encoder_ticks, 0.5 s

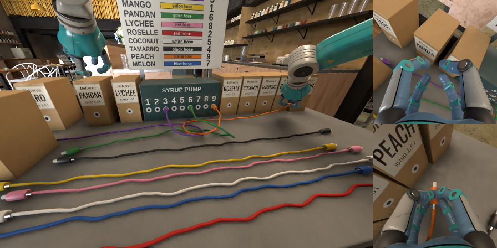R joints 64 81 -87 89 -134 65 66, 510 -624 74, 32 -61 -72, -82 20 -53, 6, tips 0 -4 120, 6 0 121, 0 15 121, -18 0 122. L joints 105 29 -97 83 -121 72 68, 629 75 219, 73 17 -66, 67 -38 64, 25, tips 0 19 123, 19 0 123, 0 -19 123, -20 0 124. Torso joints 446. Base. Head -20 27. Camera 162 -32 248, 83 -31 -46, -35 -94 0
2776,2970,1062,3064,522,2793,2803,6,0,-4,120,6,0,121,0,15,121,-18,0,122,3242,2378,943,2990,666,2870,2819,25,0,19,123,19,0,123,0,-19,123,-20,0,124,446,0,0,2048,1816,2360

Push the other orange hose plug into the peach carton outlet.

2761,3060,1019,3127,436,2595,2703,0,0,12,108,-20,0,99,0,-12,102,12,1,103,3242,2378,942,2991,666,2870,2820,25,0,19,123,19,0,123,0,-20,124,-19,0,124,446,0,0,2048,1816,2360
